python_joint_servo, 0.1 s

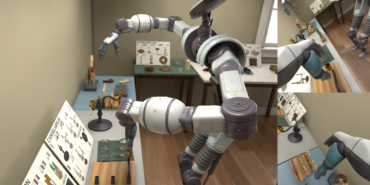R joints -14 98 32 105 107 -54 -16, 623 -489 1171, -1 0 -100, 85 53 0, 119, tips 21 -14 152, 30 130 154, 6 130 154. L joints 60 78 -59 114 109 -63 -67, 499 345 947, 0 2 -100, 1 100 2, 80, tips 21 -8 153, 34 -108 154, 9 -108 154. Torso joints 524. Base. Camera 564 1438 1653, -8 -92 -37, -100 7 4
right.servo_j([-0.250, 1.714, 0.561, 1.834, 1.869, -0.936, -0.280])
right.gripper.move(0.119)
right.move_thumb(0.021, -0.014, 0.152)
right.move_index(0.030, 0.130, 0.154)
right.move_middle(0.006, 0.130, 0.154)
left.servo_j([1.050, 1.356, -1.027, 1.984, 1.898, -1.099, -1.166])
left.gripper.move(0.080)
left.move_thumb(0.021, -0.008, 0.153)
left.move_index(0.034, -0.108, 0.154)
left.move_middle(0.009, -0.108, 0.154)
torso.move(0.524)
base.move(0.000, 0.000, 0.000)

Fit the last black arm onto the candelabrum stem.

right.move_middle(0.006, 0.130, 0.155)
left.servo_j([1.044, 1.348, -1.031, 1.976, 1.893, -1.096, -1.175])
left.gripper.move(0.067)
left.move_thumb(0.021, -0.016, 0.153)
left.move_index(0.034, -0.101, 0.154)
left.move_middle(0.009, -0.102, 0.154)
